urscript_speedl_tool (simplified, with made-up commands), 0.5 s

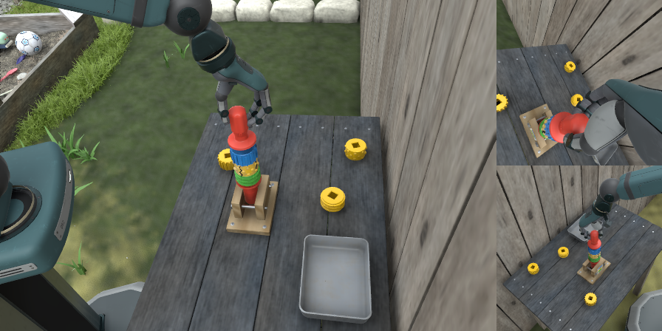R -77 475 582, -28 96 -7, 93 29 23, 29, tips 14 25 124, 22 69 125, 4 69 125. Camera 1533, -9 72 69, 99 12 0

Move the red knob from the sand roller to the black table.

speedl(in_tool([-0.122, -0.052, -0.015, -0.02, 0.11, 0.30]), a=5)
rq_move(218)
set_thumb([-0.001, 0.005, -0.001])
set_index([-0.001, -0.006, -0.002])
set_middle([0.001, -0.004, -0.002])
